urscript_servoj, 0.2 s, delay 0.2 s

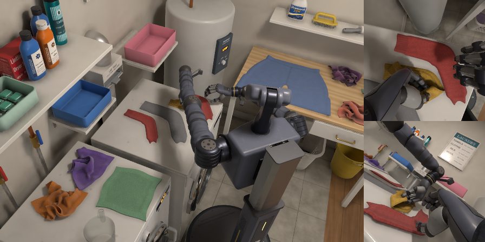R joints 41 38 -44 85 123 -37 -70, 615 -82 910, 32 65 -70, 31 62 72, 41, tips 15 19 124, 21 76 125, 4 75 125, -13 76 122, -28 77 109. L joints 85 -10 -94 11 99 -98 28, 601 34 888, -78 -9 -62, -61 -7 79, 4, tips 15 -38 123, 21 -57 125, 4 -57 125, -13 -53 122, -28 -55 109. Torso joints 644. Base. Camera -680 726 2224, 63 -31 -71, -39 -92 6
servoj([0.7177, 0.6664, -0.7663, 1.4844, 2.1420, -0.6391, -1.2296]) # right
rq_move(145) # right
set_thumb([0.015, 0.019, 0.124]) # right
set_index([0.021, 0.076, 0.125]) # right
set_middle([0.004, 0.075, 0.125]) # right
set_ring([-0.013, 0.076, 0.122]) # right
set_little([-0.028, 0.077, 0.109]) # right
servoj([1.4905, -0.1689, -1.6329, 0.1931, 1.7228, -1.7143, 0.4825]) # left
rq_move(245) # left
set_thumb([0.015, -0.038, 0.123]) # left
set_index([0.021, -0.057, 0.125]) # left
set_middle([0.004, -0.057, 0.125]) # left
set_ring([-0.013, -0.053, 0.122]) # left
set_little([-0.028, -0.055, 0.109]) # left
set_torso([0.644])
set_base([0.000, 0.000, 0.0000])

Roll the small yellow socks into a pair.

servoj([0.7231, 0.6692, -0.7702, 1.4901, 2.1380, -0.6356, -1.2196]) # right
set_little([-0.028, 0.078, 0.109]) # right
servoj([1.4956, -0.2779, -1.6705, 0.0160, 1.7223, -1.7004, 0.3485]) # left
rq_move(255) # left
set_thumb([0.016, -0.047, 0.120]) # left
set_index([0.021, -0.052, 0.123]) # left
set_middle([0.004, -0.055, 0.124]) # left
set_torso([0.641])
set_base([0.000, 0.000, -0.0003])
